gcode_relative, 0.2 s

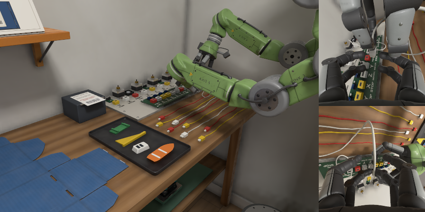R 507 -39 115, 14 46 -88, -18 88 43, 49, tips 18 -31 147, 18 33 147, -18 10 144, -18 -7 143. L 539 -14 86, 40 -78 -47, -86 -15 -48, 27, tips 18 22 131, 18 -22 131, -18 -21 131, -18 21 131. Base. Camera -28 831 416, 60 -69 -41, -75 -66 1

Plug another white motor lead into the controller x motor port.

T2 G91 G1 X-4.8 Y8.1 Z4.8
